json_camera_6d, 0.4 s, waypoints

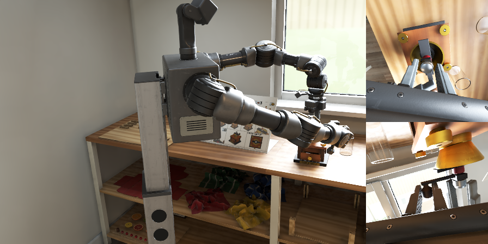R 691 24 1588, 19 -18 96, -98 -2 19, 20. L 629 6 1613, 7 94 32, 77 -25 58, 35. Base. Camera 755, -6 -94 -33
{"right": {"position": [0.691, 0.024, 1.588], "rotation": [0.019, 0.983, 0.182, -0.981, -0.017, 0.193], "gripper": 0.020}, "left": {"position": [0.629, 0.006, 1.613], "rotation": [-0.629, -0.213, 0.748, 0.775, -0.254, 0.579], "gripper": 0.035}, "base": [0.000, 0.000, 0.000]}

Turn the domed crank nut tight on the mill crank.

{"right": {"position": [0.690, 0.024, 1.588], "rotation": [0.019, 0.983, 0.182, -0.981, -0.017, 0.193], "gripper": 0.000}, "left": {"position": [0.628, 0.007, 1.613], "rotation": [-0.998, 0.067, 0.006, -0.016, -0.327, 0.945], "gripper": 0.035}, "base": [0.000, 0.000, 0.000]}
